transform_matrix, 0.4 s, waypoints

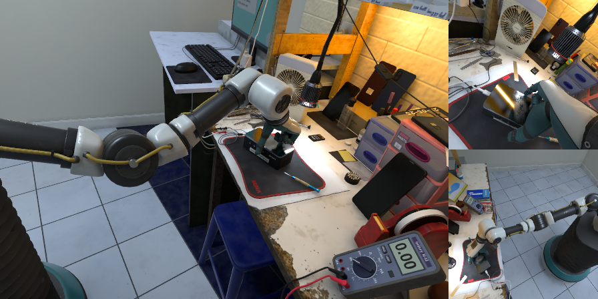R 643 -594 49, 6 13 -99, 91 -41 0, 60, tips 15 -4 124, 15 98 125, 7 43 73, -10 41 63, -21 38 58. Camera 9 -711 467, 75 31 -58, 44 -89 9
matrix: 0.404 0.913 0.059 0.643 0.904 -0.409 0.129 -0.594 0.142 0.001 -0.990 0.049; gripper: 0.060; thumb: 0.015 -0.004 0.124; index: 0.015 0.098 0.125; middle: 0.007 0.043 0.073; ring: -0.010 0.041 0.063; little: -0.021 0.038 0.058

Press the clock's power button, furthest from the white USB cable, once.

matrix: 0.404 0.913 0.059 0.643 0.904 -0.408 0.131 -0.593 0.143 0.000 -0.990 0.042; gripper: 0.061; thumb: 0.016 -0.004 0.124; middle: 0.007 0.044 0.074; ring: -0.010 0.041 0.065; little: -0.021 0.039 0.059
